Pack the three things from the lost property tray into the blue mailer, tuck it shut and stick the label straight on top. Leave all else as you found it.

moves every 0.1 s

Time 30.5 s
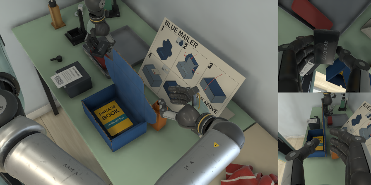C552 R522681383446534577582500558022t500479645i523519647m500519647r477519647e496636280 L459723484501600500594499465047t500534645i523470647m500469647r477469647e400622515

L472472473500483501500
L475475472500482501500e497484498
L479479472499482501500e501478495
L483482471499482501500e506483494
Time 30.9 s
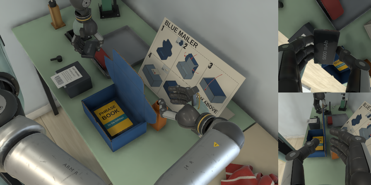C552 R522681383446534577582500558022t500479645i523519647m500519647r477519647e496636280 L449713471500600500600500491047t500534645i523469647m500469647r477469647e396615515

L487486470500481501500e512489493
L493491468500482500500e519494491
L497496465500482500500e526496488
L501501463500482500500e533499484
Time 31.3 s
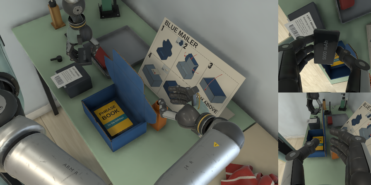C552 R522681383446534577582500558022t500479645i523519647m500519647r477519647e496636280 L447710457500600501598500518047t500534645i523469647m500469647r477469647e404611511

L506505461500482500500e538504481
L511509459499483500500e542507475
L515513458499484500500e544509470
L518516457500485500500
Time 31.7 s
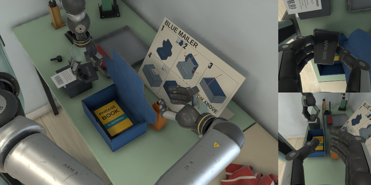C552 R522681383446534577582500558022t500479645i523519647m500519647r477519647e496636280 L453715439499600500591501542047t500534645i523469647m500469647r477469647e422613501

L520518456500487499500
L522519457500490499500
L522520458500493499500
L522521459500494499500
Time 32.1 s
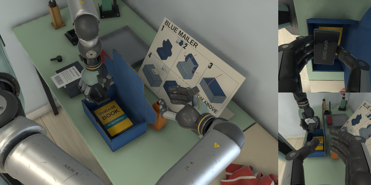C552 R523681383446534577582500558022t500479645i523519647m500519647r477519647e496636280 L463724419499600500584500554047t500534645i523469647m500469647r477469647e439621484

L521520462500495499500e525516463
L513512477
L503503492
L498498501499500499500
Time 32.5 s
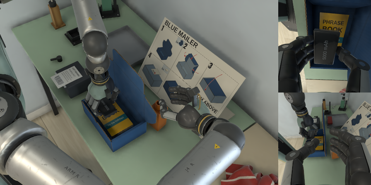C552 R523681383446534577582500558022t500479645i523519647m500519647r477519647e496637280 L468729411499600501582500557047t500534645i523469647m500469647r477469647e446625473

hold
L500500502
L508508504
L514516507
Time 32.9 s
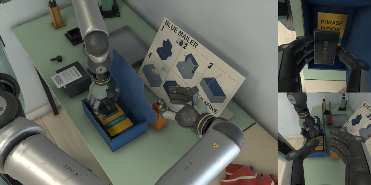C552 R522681383446534577582500558022t500479645i523519647m500519647r477519647e496637280 L470731412500600500582500557047t500534645i523469647m500469647r477469647e446626474

L514523507499499499500
L509527506
L503530504
L499531501
